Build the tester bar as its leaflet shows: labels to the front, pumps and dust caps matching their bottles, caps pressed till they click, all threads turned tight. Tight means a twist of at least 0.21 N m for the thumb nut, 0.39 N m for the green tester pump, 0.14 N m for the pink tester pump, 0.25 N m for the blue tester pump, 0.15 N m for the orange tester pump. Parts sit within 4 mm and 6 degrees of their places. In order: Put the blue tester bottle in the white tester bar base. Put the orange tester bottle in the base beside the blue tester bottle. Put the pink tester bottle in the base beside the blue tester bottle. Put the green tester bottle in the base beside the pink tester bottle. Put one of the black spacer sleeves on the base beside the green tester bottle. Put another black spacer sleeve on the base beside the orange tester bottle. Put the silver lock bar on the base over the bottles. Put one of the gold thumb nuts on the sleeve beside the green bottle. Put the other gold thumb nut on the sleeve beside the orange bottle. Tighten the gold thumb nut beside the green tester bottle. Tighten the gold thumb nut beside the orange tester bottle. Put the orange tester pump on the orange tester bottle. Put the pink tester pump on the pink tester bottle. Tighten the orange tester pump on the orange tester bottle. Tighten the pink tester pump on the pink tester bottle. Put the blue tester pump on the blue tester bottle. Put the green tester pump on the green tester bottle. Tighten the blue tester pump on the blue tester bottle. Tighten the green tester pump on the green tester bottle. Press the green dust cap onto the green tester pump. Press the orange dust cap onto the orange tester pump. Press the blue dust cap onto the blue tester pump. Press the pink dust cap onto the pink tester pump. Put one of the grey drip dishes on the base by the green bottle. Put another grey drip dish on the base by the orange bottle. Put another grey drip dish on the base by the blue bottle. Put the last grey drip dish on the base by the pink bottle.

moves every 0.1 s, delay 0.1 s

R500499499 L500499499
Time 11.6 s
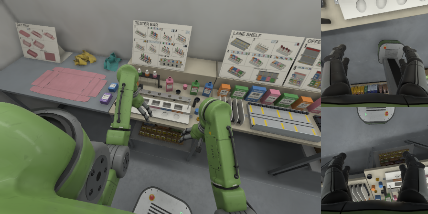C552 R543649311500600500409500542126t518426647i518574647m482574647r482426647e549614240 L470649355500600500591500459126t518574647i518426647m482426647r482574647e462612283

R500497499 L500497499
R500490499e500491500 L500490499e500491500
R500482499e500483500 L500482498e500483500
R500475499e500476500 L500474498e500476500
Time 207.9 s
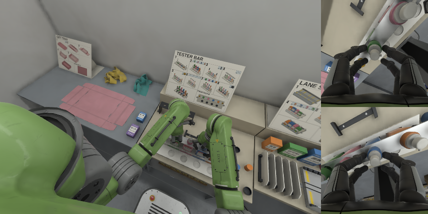C552 R557677315500600500573500431034t518475647i518525646m482524647r482475646e551624239 L520677334500600500521500402033t519524647i518476647m482476647r482524647e470619276

R500499500500499500500
hold
hold
hold
R499500499500502500500t500504499i500498500m500497500r500502500 L499499499500502500500t500496500i500503500m500503500r500497500
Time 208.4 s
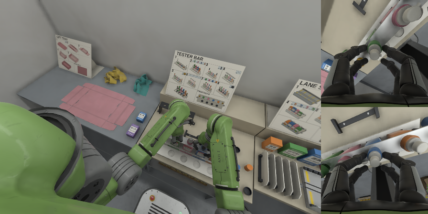C552 R558677315500600500574500433034t518475647i518525646m482524647r482475646e551624239 L520677334500600501523501403033t519524647i518476647m482476647r482524647e470619275

R499500499500505500500t500506499i500496500m500495500r500505500 L499499500499505500500t500494500i500505500m500505500r500495500
R498499500500513500500t500506500e500500501 L499500501499513500500e501506503
R498499501501524500500t500499500i500501500r500505500e500492500 L499500503500524500500t500493497i500510497m500509497r500491497
R497500503500539500500t500512495i500481493m500483493r500517493 L500500505500539500500t500480491i500529487m500525488r500475488
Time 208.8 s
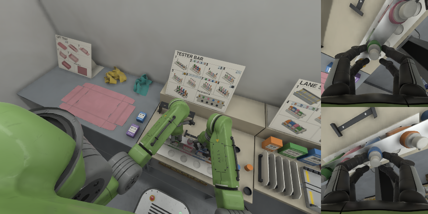C552 R557676315500600500565500424029t518479647i518524647m482520647r482479646e551623239 L520676335500600500510500401029t519522648i518476647m482480646r482520647e470619276

R496500506500550500500t500525489i500464483m500467483r500532484 L501500507500550500500t499473486i500539479m500534481r500466481
R497500508500556500500t500529485i500459478m500464478r500534479e500505506 L503500508500556500500t499477489i500535483m500522488r500477488e506511508
R499499508500557500500t500526488i500464482m500479488r500520489 L505499508500558499500t500478491i500533486m500514494r500486494
R501499508500558500500t500525489i500466484m500483491r500517492 L506499506500558500500t500480493i500530488m500511496r500489496
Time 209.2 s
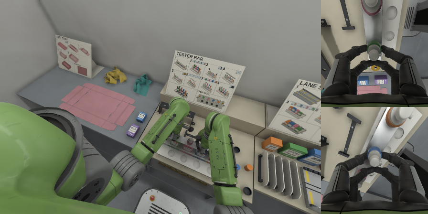C552 R556677318500600500499500400025t518480646i518522646m482504640r482494640e551623241 L521677338500600500442499418025t518519646i518478646m482495640r482505640e472622278

R503499508500558500500t500522491i500469487m500486494r500514494 L507498504501558500500t500481493i500529488m500510496r500490496
R505499506500558500500t500521492i500471488m500488495r500512495 L508499502501558500500t500483494i500526490m500508497r500492497
R506500505500557500500t500519493i500473489m500489495r500510495 L509499500500558499500t500485495i500522492m500504498r500496498
R507500503500557500500t500518493i500476491m500492496r500508496 L509499498500557500500t500488496i500518494m500501500r500499500
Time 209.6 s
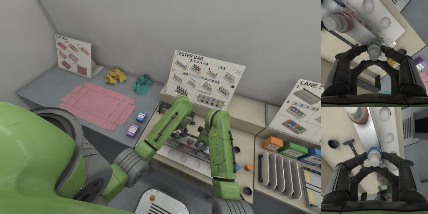C552 R558676321500600500426500433026t518480646i518522646m482505642r482494642e551626245 L524677339500600500401500488026t519520647i518478646m482494642r482506642e474625281

R508500502500558500500t501516495i500479493m500494498r500505498 L509499497500558500500t500490497i500515495m500498501r500502501
R508500500500558500500t501514495i500482494m500497498r500503499 L508499495500557500500t500491497i500513496m500497501r500503501
R508500498500558500500t501513496i500483495m500498499r500502500 L507500493500558499500t500492498i500512497m500496502r500504502
R508500496500557500500t500511496i500486496m500500499r500499500 L505500492500558499500t499493498i500511497m500496502r500504502
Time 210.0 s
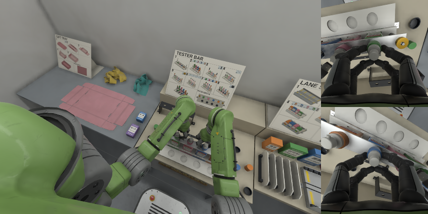C552 R561677323500600500401500510027t518479647i518522646m482506642r482493642e552629247 L527677338499600500424500565027t519521647i518477647m482492643r482508643e476627282

R507500494500557501500i500487496m500501500r500499500 L504500491500558500500m500496501r500504501
R506500492500557501500t500510497i500488497m500502501r500498501 L502500490500557500500i500510497
R505500491500558500500t500509497 L500500489500557500500t500494498i500509497m500497500r500503500
R503500490499558500500t500510497i500487496m500500501 L498500489500557499500t500492498i500512497m500501500r500499500
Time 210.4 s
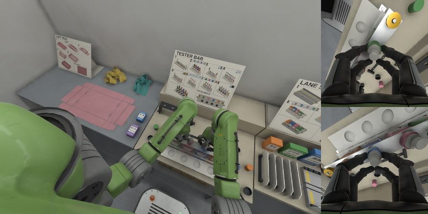C552 R564677321500600501440499580027t518479647i518522647m482507643r482491643e553633247 L529677335500600500497500600028t518521647i518477647m482488644r482512644e476630281

R502500490499558500500 L496500490500558500500t500489496i500515495m500505498r500495498
R500500490500557500500 L495500491500558500500t500486495i500519493m500509497r500491497
R498500490500557500500t501509497i499489497m500501500r500499500 L494500492500557500500
R496500490500558500500t501508497i499490497m500503500r500497500 L492500494500557500500t500487496i500517494m500503499r500497499
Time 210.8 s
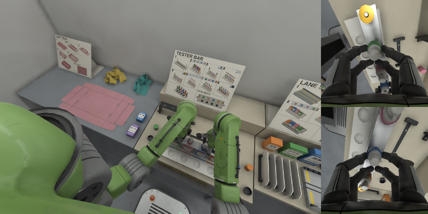C552 R565677317500600501519499598027t518479647i518522647m482507643r482491643e553637244 L528677331500600500572500569027t519521647i518478647m482493642r482507642e475633279

R495500492499556500500t501507498i499491498m500504501r500496501 L491500496500556500500t500489496i500515495m500499500r500501500
R495500494499547500500t500507498i499491498 L492500497500548500500t500490497i500514496m500498501r500502501
R495500496500535500500t500509497i499487496m500498499r500502499 L494500498500536500500t500491497i500512496m500497501r500503501
R497500497500520500500t500511496i499484495m500495498r500506498e499502499 L496499499500520500500m500497501r500503501e501509502
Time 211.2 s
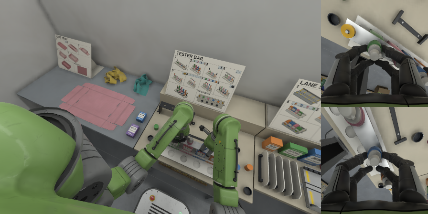C552 R564677314500600500580500561028t518479647i518523647m482511644r482487644e553640243 L525677330500600500600500503027t519521647i518478647m482492642r482508643e473637278

Rt500512496i499483495m500494498
Ri499484495
Rm500498500 Lt499489496i500515495m500502499r500498499
Rt500508498i500489497m500499500r500501500 Lt500491497i500512496
R499499499t500503499i500496499m500500499r500501500 Lt500497499i500504499m500501500r500499500
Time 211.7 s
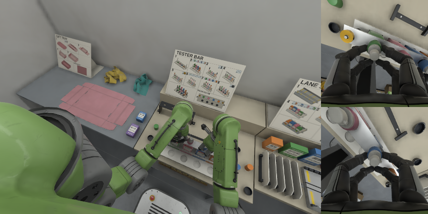C552 R563676314500600500586500551027t518480647i518522646m482506643r482492643e552640242 L524676330500600500600500492027t519521647i518478647m482491643r482510643e473638278

R499499499500498500500t500499500i500501500m500501500r500499500 L500498499500498500500t500501500i500499500m500498501r500502501
R501499501500487500500t500499500i500501500m500502500 L502499499500487500500t500502500i500499500m500497501r500503501
R503499502500474500500t500498500i500502500m500502500r500498500 L504499499500474500500t500502500i500498500m500496501r500504501
R504499504500459500500t500498500i500502500m500503500r500497500 L506499500500459500500t500502500i500498500m500496500r500504500
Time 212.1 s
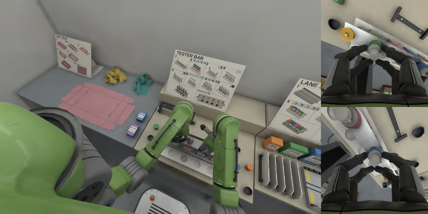C552 R564676314500600500579500561031t518478647i518524647m482507642r482491643e553639242 L525676330500600500600500504031t519523647i518476647m482489643r482511643e473638278

R504499506501449500500t500496499i500503499m500504500r500496500 L507499502500449500500t500503500i500497500m500496500r500504500
R503499507501444500500t500498499i500503499 L507499504500444500500t500502500i500499500m500496501r500504501
R502499508500443500500i500501500m500508502r500492502 L506498505500443500500t500500499i500501500m500493502r500507502
R500498508500442500500t500501500i500499501m500510503r500491503 L505498506500442500500m500492502r500508502e506492506
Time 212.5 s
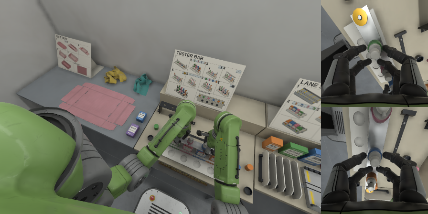C552 R565676317500600500518500598037t518475646i518527646m482511642r482487643e553637244 L528676332500600500572500570036t519526647i518474647m482485644r482515644e475634279

R498498508500442500500i500497500m500510503r500491503 L503499507500442500500m500493502r500507502e505495506
R496499507501443500500i500497500m500508502r500493502 L501499509500442500500m500495501
R494499507501443500500 L499499509500442500500
R492499505501442500500m500503501 L498499508500443500500
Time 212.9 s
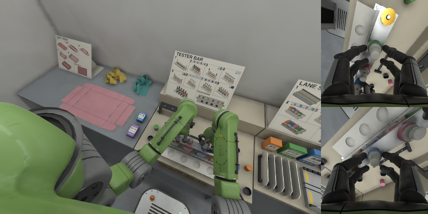C552 R564678321499600500440500580034t518476646i518525646m482522646r482478646e553634247 L529677335500600500496500600034t519525646i518475647m482477646r482523646e476633281

R492498504501442499500 L496499507500443500500r500501500
R491499502501443500500 L494499506500443500500
R491500500500443500500 L493499505500442500500
R490500498500443500500 L492499503500442500500
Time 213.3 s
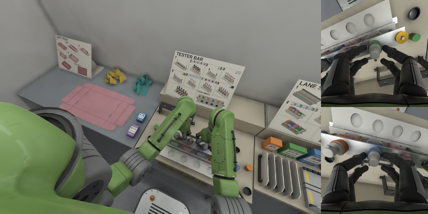C552 R561677323500600500400500509033t518475646i518524646m482524646r482476646e553631247 L527677338500600499424500565034t519525646i518475647m482476646r482524646e477629283

R491499496501443500500 L491499502500443500500m500499501
R492499494501443500500 L490499500500443500500
R493499493500442500500 L490500498500443500500
R494499492500442499500e499497498 L491500496500443501500e495496495
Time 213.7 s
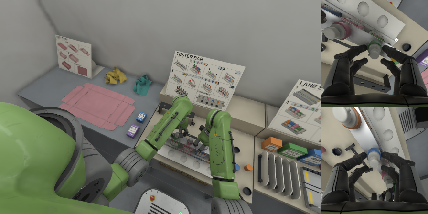C552 R558677321500600500426500433033t518475646i518524646m482524646r482476646e552629246 L524677339500600499401500487034t519525646i518475647m482475647r482524646e475626282

R495500491501443500500 L492500495500443501500
R497500491501443500500 L493500494500443500500
R500500490500443500500 L494500492500442500500
R502500490500443500500 L496500491500442500500
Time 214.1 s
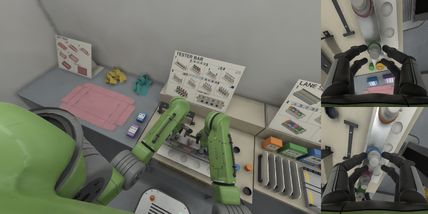C552 R556677318500600500500500400033t518475646i518524646m482524646r482476646e551627242 L521677338500600500442500418034t519525646i518475647m482475647r482524646e472623279

R503501491500445500500 L498500490500444500500
R503500493500453500500 L499500491500453500500
R503500494500465500500 L500500493500465500500
R502500496501480500500 L500500497500481500500
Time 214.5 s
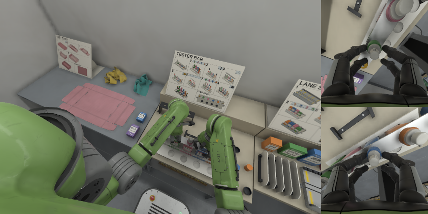C552 R557677315500600500567500426033t518475646i518524646m482524646r482476646e551624239 L520677334500600500512500401034t519525646i518475647m482475647r482524646e470619276

L500500499500493500500
hold
hold
R499500500500502500500t500502500i500498500m500498500r500502500 L500499499500502500500t499498501i500504500m500504500r500498501
